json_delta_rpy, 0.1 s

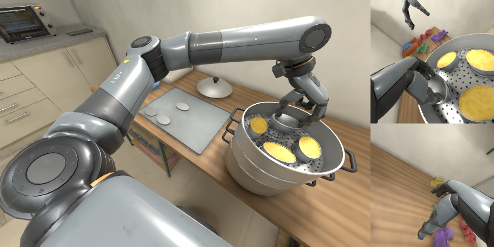R 400 -442 309, 1 0 -100, 90 -43 1, 96, tips 17 -13 122, 29 106 123, 6 107 125, -18 107 121. L 519 -120 222, 0 -2 -100, 9 100 -2, 49, tips 17 -14 124, 27 -79 125, 6 -79 125, -13 -40 67. Base. Camera 118 38 503, 57 32 -76, 49 -87 0

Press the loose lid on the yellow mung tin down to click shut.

{"left": {"position": {"x": -0.4, "y": 0.8, "z": -3.8}, "rotation": {"roll": 0.1, "pitch": -0.2, "yaw": 0.0}}}
